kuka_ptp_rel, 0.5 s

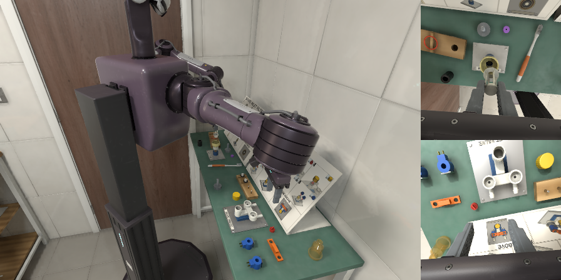R joints 86 111 -106 130 -74 -11 -30, 244 -420 147, 0 1 -100, 67 74 1, 54. L joints 104 17 -114 95 -69 11 132, 470 46 191, 0 0 -100, -58 -82 0, 19. Torso joints 860. Base. Camera -348 -632 701, 66 57 -49, 66 -75 0

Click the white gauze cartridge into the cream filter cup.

R: PTP_REL {A1 -7.60, A2 10.98, A3 4.52, A4 -15.91, A5 5.65, A6 9.00, A7 -53.49}
L: PTP_REL {A1 0.23, A2 -0.03, A3 0.11, A4 -0.11, A5 -0.20, A6 0.31, A7 -0.09}
L: GRIP(0.3)
SET_torso({t1 -2.4})
